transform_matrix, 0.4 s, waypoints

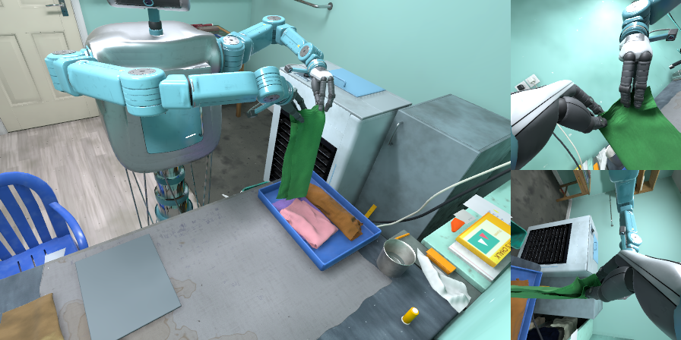R 372 316 388, 27 58 -77, -78 59 18, 0, tips 15 37 126, 21 51 126, 2 53 128. L 379 393 407, 57 -26 -78, -76 21 -62, 0, tips 17 -38 125, 23 -51 126, 2 -48 125. Base. Camera 945 -253 814, -62 46 -64, 53 84 9
right matrix: -0.560 -0.785 0.266 0.372 -0.559 0.595 0.578 0.316 -0.611 0.175 -0.772 0.388; gripper: 0.000; thumb: 0.015 0.037 0.126; index: 0.021 0.051 0.126; middle: 0.002 0.053 0.128
left matrix: -0.321 -0.760 0.565 0.379 -0.944 0.208 -0.256 0.393 0.077 -0.616 -0.784 0.407; gripper: 0.000; thumb: 0.017 -0.038 0.125; index: 0.023 -0.051 0.126; middle: 0.002 -0.048 0.125
base: 0.000 0.000 0.000

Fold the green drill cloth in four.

right matrix: -0.571 -0.762 0.305 0.389 -0.524 0.625 0.579 0.311 -0.632 0.171 -0.756 0.379; thumb: 0.018 0.067 0.113; index: 0.020 0.034 0.118; middle: 0.005 0.040 0.121
left matrix: -0.297 -0.737 0.606 0.393 -0.952 0.186 -0.242 0.391 0.066 -0.649 -0.758 0.399; thumb: 0.018 -0.065 0.114; index: 0.019 -0.032 0.116; middle: 0.005 -0.039 0.120
